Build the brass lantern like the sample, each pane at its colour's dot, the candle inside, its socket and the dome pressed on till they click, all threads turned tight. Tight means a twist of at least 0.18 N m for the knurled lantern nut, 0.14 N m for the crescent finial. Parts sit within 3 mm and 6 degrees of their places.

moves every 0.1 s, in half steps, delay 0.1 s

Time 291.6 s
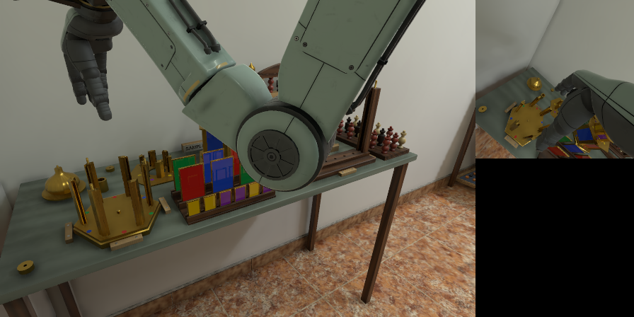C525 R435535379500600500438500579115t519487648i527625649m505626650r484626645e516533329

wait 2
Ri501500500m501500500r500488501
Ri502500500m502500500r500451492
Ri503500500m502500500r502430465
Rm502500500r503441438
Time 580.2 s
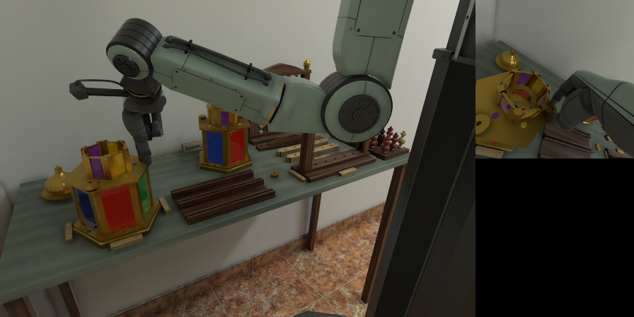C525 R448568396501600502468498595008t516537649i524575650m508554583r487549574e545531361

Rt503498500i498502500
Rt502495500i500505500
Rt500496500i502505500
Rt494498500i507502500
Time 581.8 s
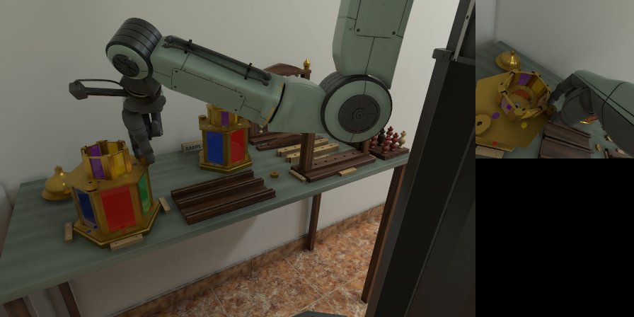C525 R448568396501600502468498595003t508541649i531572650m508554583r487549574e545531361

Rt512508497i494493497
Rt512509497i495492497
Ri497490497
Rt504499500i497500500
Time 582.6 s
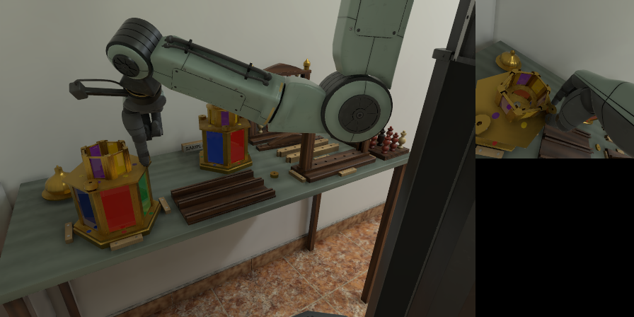C525 R448568396501600502468498595014t520533649i521579650m509554583r487549574e545531361

Rt485506500i514495500
Rt486508500i513492500
Rt494509499i506492499
Rt502510499i499491498
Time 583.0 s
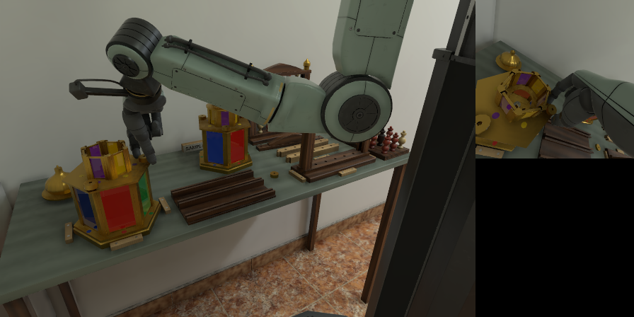C525 R448568396501600502468498595006t503539649i537574651m508554583r487549574e545531361

Rt508511499i495490498
Rt510506500i495492498
hold
Rt509505499i495494498
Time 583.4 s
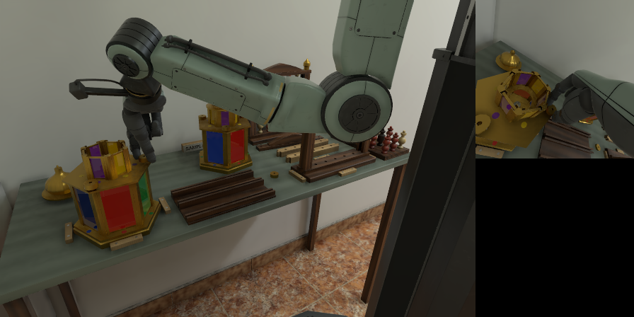C525 R448568396501600502468498595000t506544649i535569650m508554583r487549574e545531361

Rt509505499i494495498
Rt511505498i494495497
Rt511506498i494494497
Rt511507497i494493497
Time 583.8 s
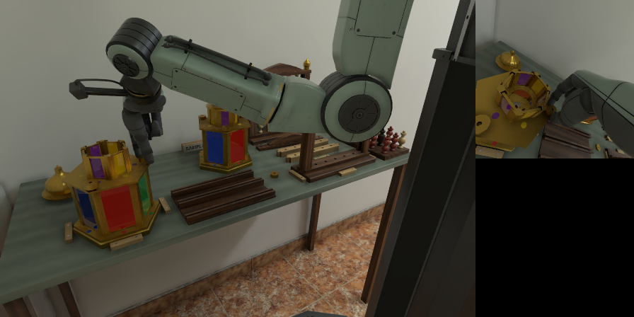C525 R448568396501600502468498595004t510540649i530572650m508554583r487549574e545531361

Rt511508497i494492497
Rt510509497i496492497
Rt505499500i497501500
Rt502498500i498503500
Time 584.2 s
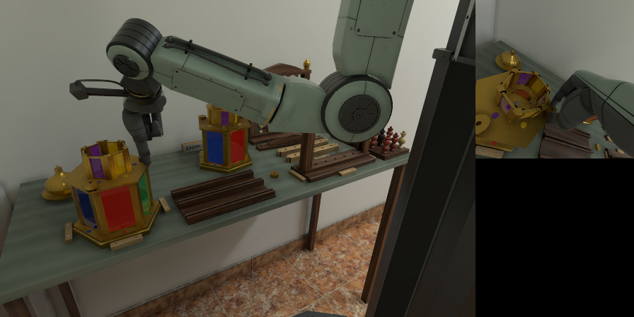C525 R448568396501600502468498595008t518537649i522575650m508554583r487549574e545531361

Rt501496500i499505500
Rt499497500i502504500
Rt493499500i508501500
Rt486503500i513496500
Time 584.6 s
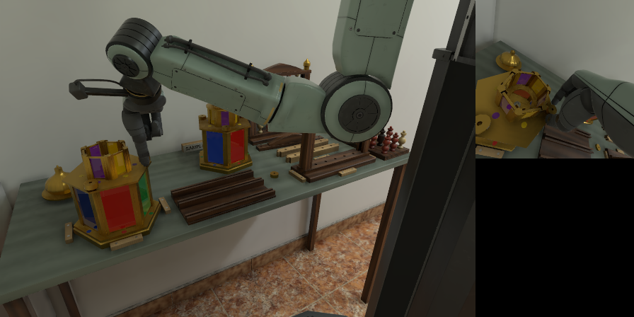C525 R448568395501600502468498595015t519533649i522580650m508554583r487549574e545531361

Rt484507500i514493500
Rt490509500i509492500
Rt499509500i502492499
Rt506511499i495490498
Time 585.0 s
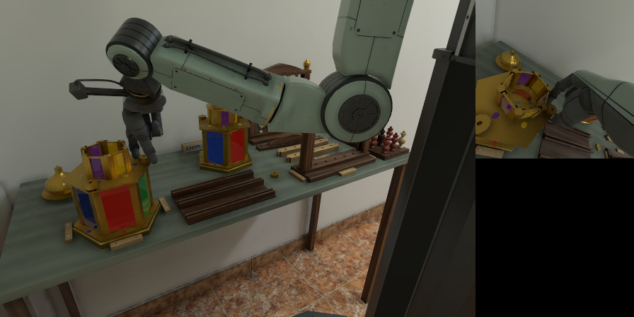C525 R448568396501600502468498595004t502540649i538572650m508554583r487549574e545531361

Rt509510499i494490497
Rt509506499i496494498
Rt509505499i496494498
Rt509504499i495495498
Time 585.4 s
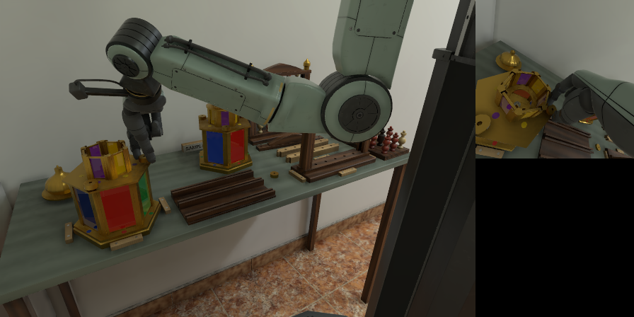C525 R448568395501600502468498595000t506544649i535569650m508554583r487549574e545531361

Rt510505499i494495498
Rt512506498i494495497
Rt512507498i494494497
Rt512508497i494493497
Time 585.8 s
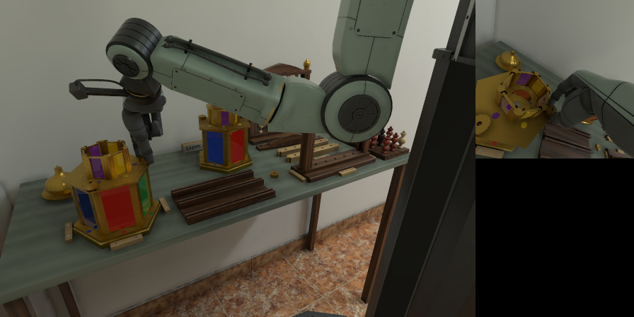C525 R448568396501600502468498595005t511539649i529573650m508554583r487549574e545531361

Rt511509497i495492497
Ri497491497
Rt504499500i497501500
Rt503496500i499504500
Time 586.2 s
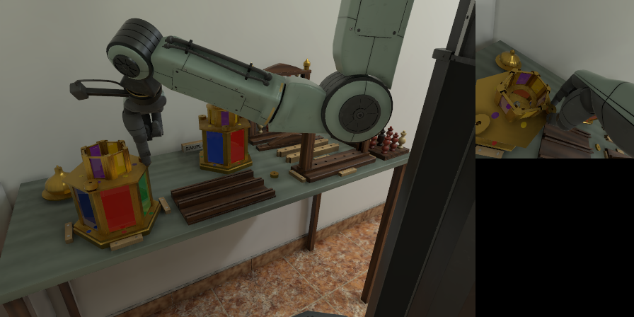C525 R449568396501600502468498595009t518536649i522576650m508554583r487549574e545531361

Rt501496500i500504500
Rt495498500i505502500
Rt488502500i511499500
Rt485507500i515494500
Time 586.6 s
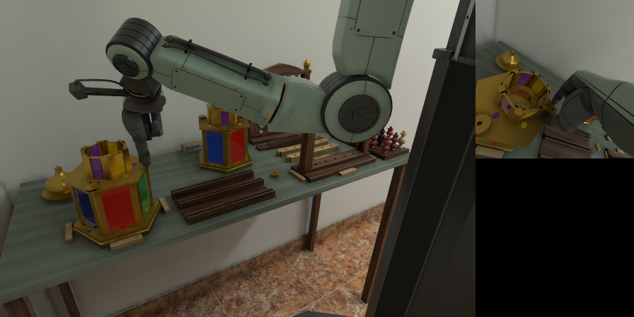C525 R448568395501600502468498595015t516533649i524579650m508554583r487549574e545531361

Rt487508500i512493500
Rt496509499i505492499
Rt504510499i498491498
Rt508511499i494489498
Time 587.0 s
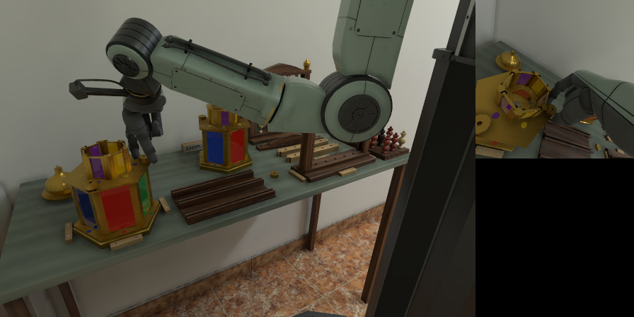C525 R448568396501600502468498595001t503542649i538571650m508554583r487549574e545531361

Rt509506500i495492499
Rt509506500i495493498
Rt510506499i495494497
Rt510506499i494494497
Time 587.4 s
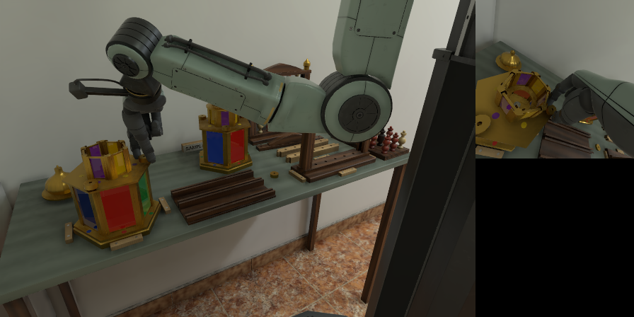C525 R448568396500600502468498595000t506542649i534570651m508554583r487549574e545531361

Rt512506498i494494497
Rt512507498i493493497
Rt512508497i494492497
Rt510509497i494491497
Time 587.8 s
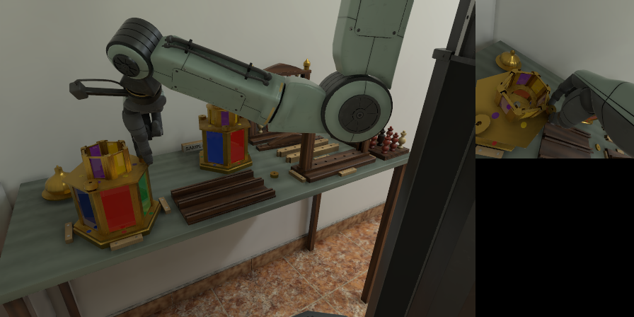C525 R448568396501600502468498595006t513538649i527574651m508554583r487549574e545531361

Rt508510497i496491497
Rt503499500i497501500
Rt501497500i499504500
Rt501495500i500505500
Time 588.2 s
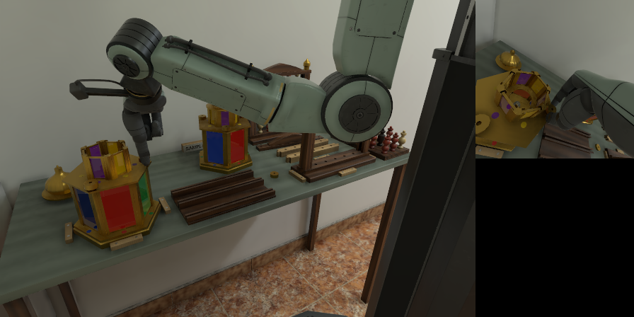C525 R448568396501600502468498595010t519536649i521576651m509554583r487549574e545531361

Rt498497500i503503500
Rt491500500i509500500
Rt485505500i514495500
Rt485508500i514493500
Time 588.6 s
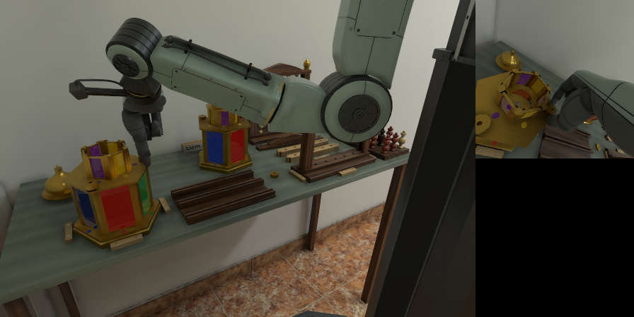C525 R448568396501600502468498595014t514533649i527579651m508554583r487549574e545531361

Rt492509499i508492499
Rt501509499i500491499
Rt507510499i495490498
Rt509510499i494490498
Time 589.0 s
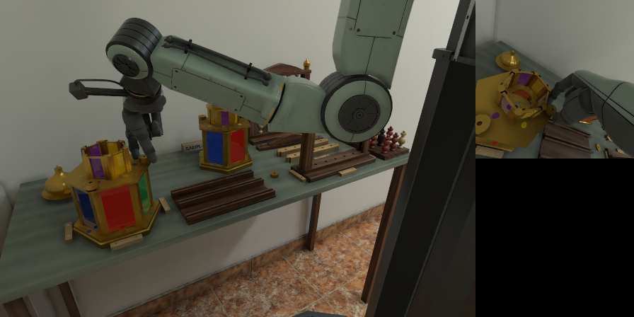C525 R448568396501600502468498595000t504544649i537569650m508554583r487549574e545531361

Rt509505500i496494498
Ri496495498
Rt510504499i495495497
Rt511505498i494495497
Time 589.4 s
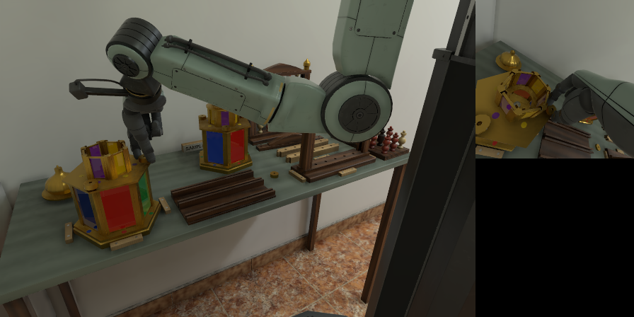C525 R448568396501600502468498595000t507543649i534569650m508554583r487549574e545531361

Rt511505498i493495497
Rt511506498i493494497
Rt511508497i494493497
Rt511509497i496491497
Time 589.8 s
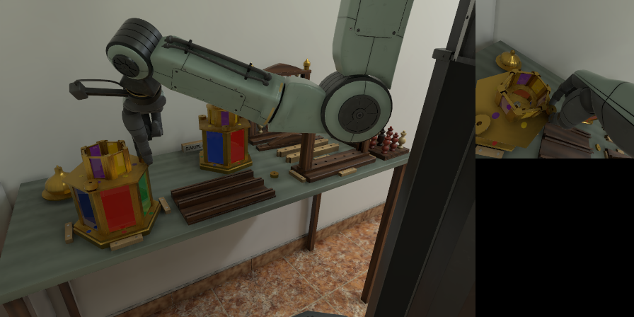C525 R448568396501600502468498595007t513538649i526574650m508554583r487549574e545531361

hold
Rt504498500i498502500
Rt502496500i499505500
Rt500496500i501505500
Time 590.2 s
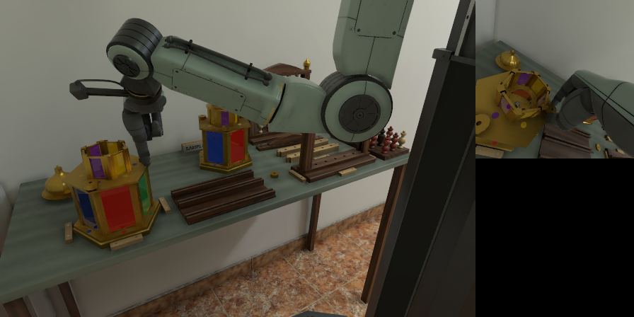C525 R448568396501600502468498595011t520535649i521576650m509554583r487549574e545531361

Rt493498500i506502500
Rt487503500i512497500
Rt484507500i514493500
Rt489509500i511492500
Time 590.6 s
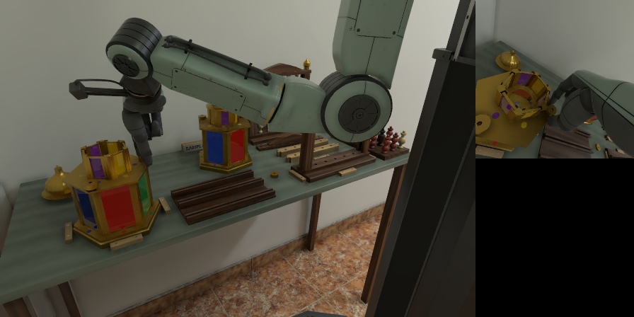C525 R448568396501600502468498595012t510534649i531578650m508554583r487549574e545531361

Rt497509499i503492499
Rt505510499i497491498
Rt509510499i494489498
Rt509506500i495493498
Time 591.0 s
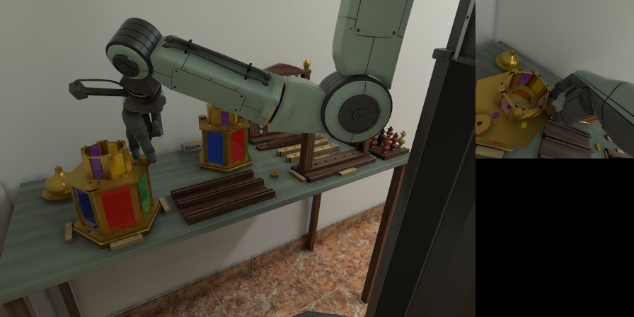C525 R448568396501600502468498595000t505544649i536569650m508554583r487549574e545531361

hold
Rt509505499i495494497
Rt510505499i494495498
Rt512505498i494495497
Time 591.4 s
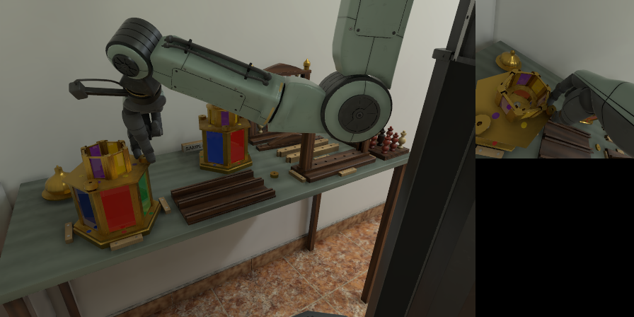C525 R448568396501600502468498595001t507542649i533570650m508554583r487549574e545531361

Rt513506498i494494497
Rt513507498i494493497
Rt512509497i494492497
Rt510510497
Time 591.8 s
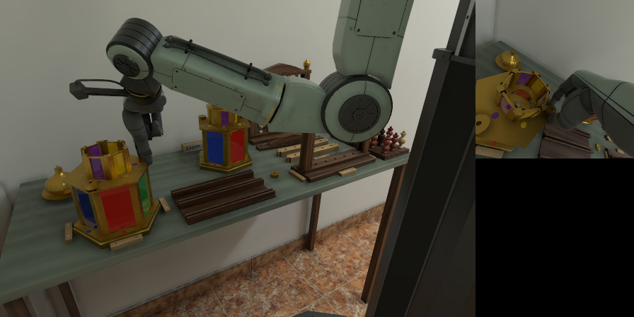C525 R448568396501600502468498595008t515537649i525575650m508554583r487549574e545531361

Rt504499500i497501500
Rt501496500i499504500
Rt500495500i500504500
Rt496497500i504502500
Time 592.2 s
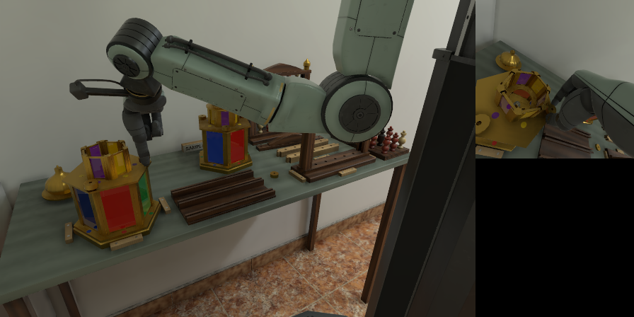C525 R448568396501600502468498595012t520534649i521578650m509554583r487549574e545531361

Rt489501500i510499500
Rt485506500i514495500
Rt486509500i513493500
Rt494509500i506492500
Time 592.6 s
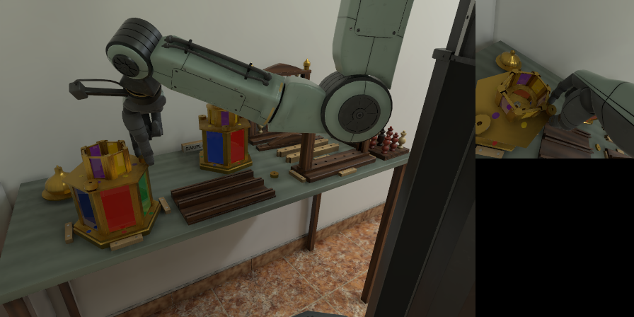C525 R448568396501600502468498595010t507536649i534576650m508554583r487549574e545531361

Rt502510499i499491499
Rt508511499i494489498
Rt510507500
Rt509505500i496494498
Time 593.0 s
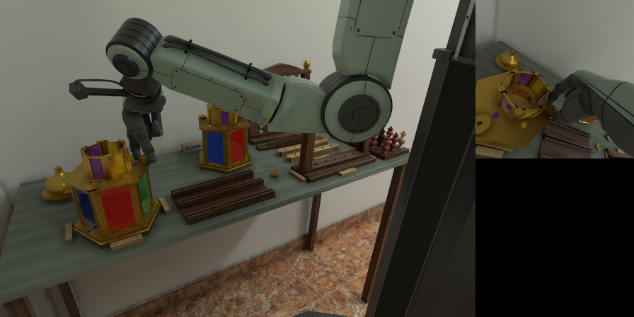C525 R448568395501600502468498595000t505544649i535568650m508554583r487549574e545531361

Rt509505499i496494497
Rt510505498i495495497
Rt511505498i494495497
Rt511506498i493494497
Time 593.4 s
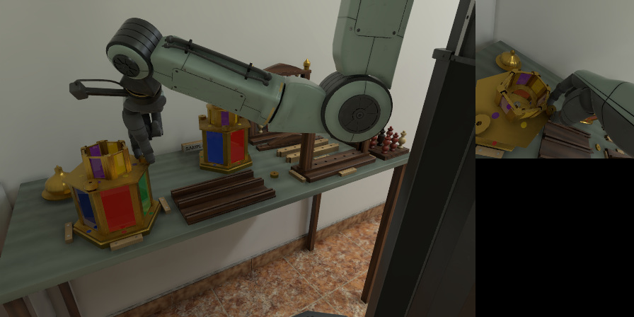C525 R448568396501600502468498595002t509541649i532571650m508554583r487549574e545531361

Rt511507498i493493497
Rt511508497i494492497
Rt510509497i496491497
Rt505499500i497501500
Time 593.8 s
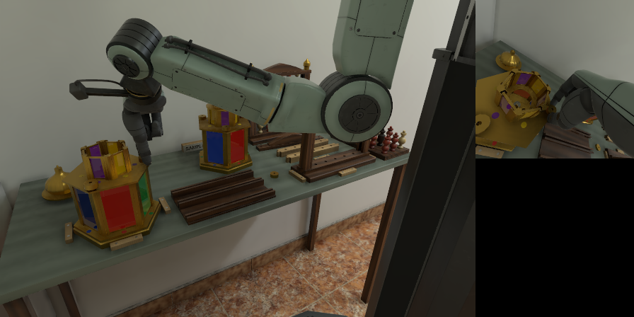C525 R448568396501600502468498595008t517537649i523575650m508554583r487549574e545531361

Rt503498500i499503500
Rt502496500i500505500
Rt498497500i502504500
Rt492499500i508501500
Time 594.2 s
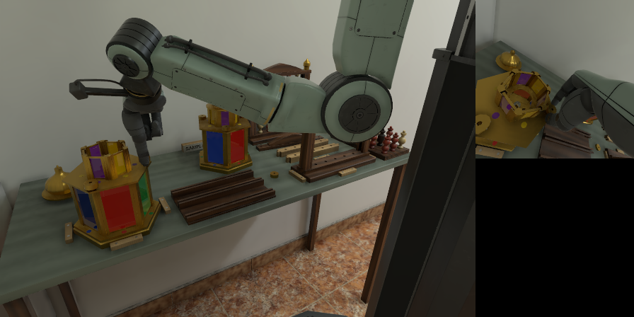C525 R448568395501600502468498595013t520534649i521579650m508554583r487549574e545531361

Rt486504500i513496500
Rt485508500i514493500
Rt490508500i509492500
Rt499509499i502492499
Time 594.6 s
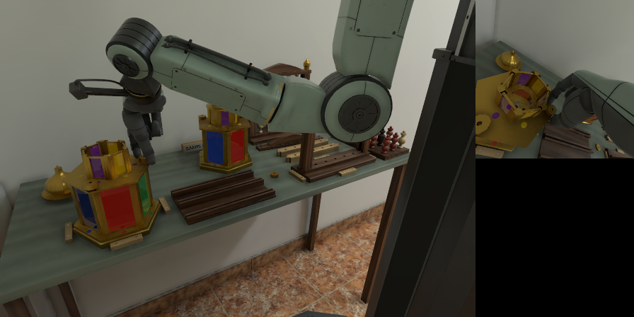C525 R448568396501600502468498595007t504538649i536575650m508554583r487549574e545531361

Rt506510499i496490498
Rt509510498i494489497
Rt509506500i495493499
Rt508505500i495494498
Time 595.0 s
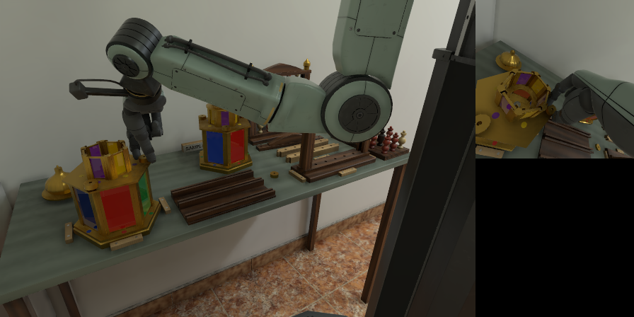C525 R448568396501600502468498595000t506544649i535568650m508554583r487549574e545531361

Rt509505499i495495497
Rt510505499i494495497
Rt512505498i494495497
Rt512506498i493494498
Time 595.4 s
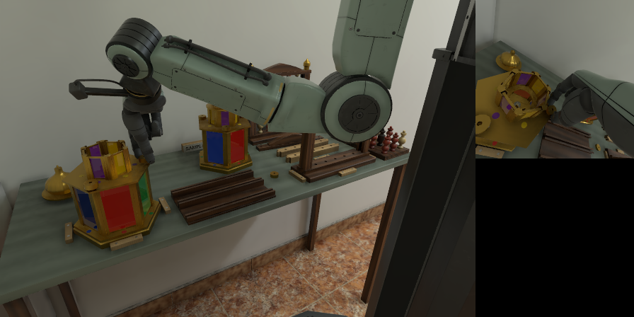C525 R448568396501600502468498595003t508541649i531572650m508554583r487549574e545531361

Rt512508497i494493497
Rt511509497i495491497
Rt510510497
Rt504499500i498501500
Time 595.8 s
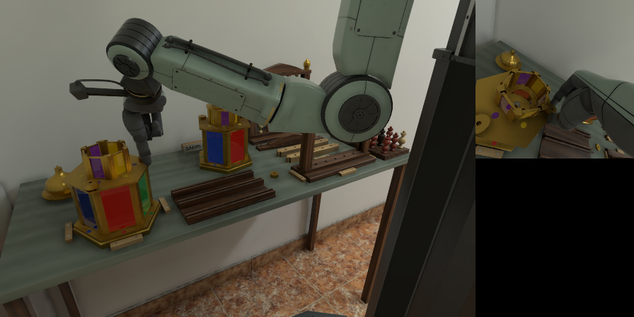C525 R448568396501600502468498595009t517537649i522575650m508554583r487549574e545531361

Rt502496500i499504500
Rt500496500i500504500
Rt495498500i505502500
Rt488502500i511498500
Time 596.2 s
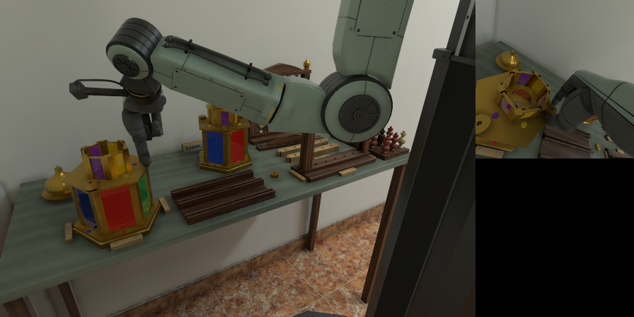C525 R448568396501600502468498595015t520533649i521579650m508554583r487549574e545531361

Rt485507500i515494500
Rt487508500i512493500
Rt495509499i505492499
Rt503510499i497491498
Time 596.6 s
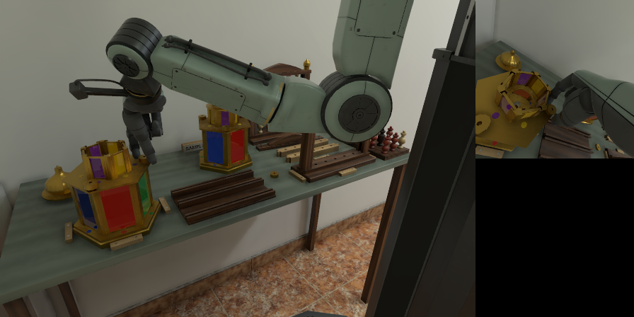C525 R448568396501600502468498595006t503539649i538573651m508554583r487549574e545531361

Rt508511499i494489497
Rt509506500i495493498
Rt509505500
Rt510505499i496494498
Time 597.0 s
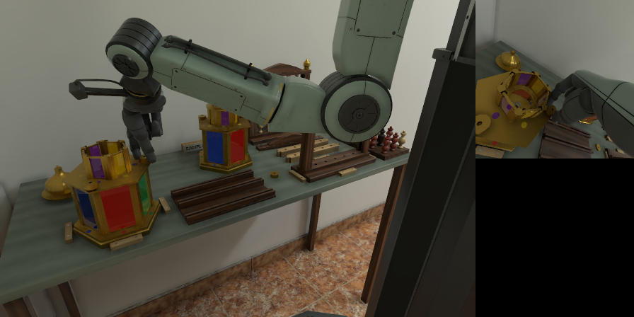C525 R448568395501600502468498595000t505544649i535569650m508554583r487549574e545531361

Rt510505499i495495498
Rt511505498i494495497
Rt511506498i493494497
Rt511507497i493493497
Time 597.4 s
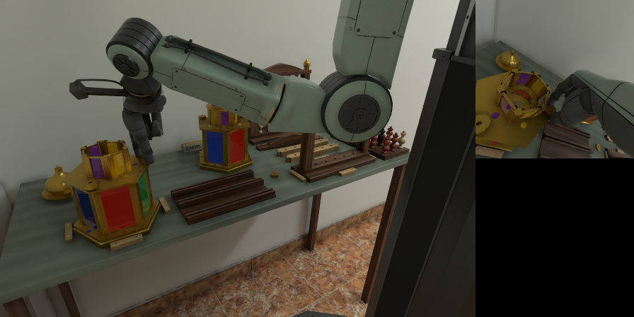C525 R448568396501600502468498595004t511540649i530572650m508554583r487549574e545531361

Rt511508497i494492497
Ri496491497
Rt504499500i497501500
Rt502497500i499504500
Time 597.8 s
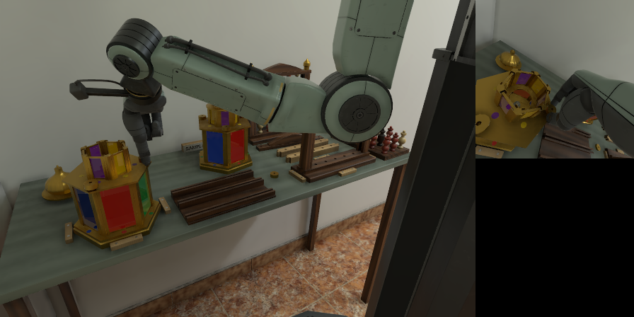C525 R448568396501600502468498595008t519537649i521575650m509554583r487549574e545531361

Rt502496500i500505500
Rt498497500i503504500
Rt491500500i509500500
Rt485505500i514495500
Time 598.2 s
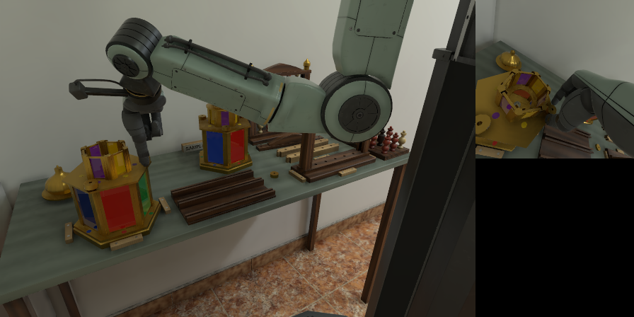C525 R448568395501600502468498595015t519533649i523580650m508554583r487549574e545531361

Rt485508500i514492500
Rt491508500i507492500
Rt501509500i500492499
Rt507511499i495490498
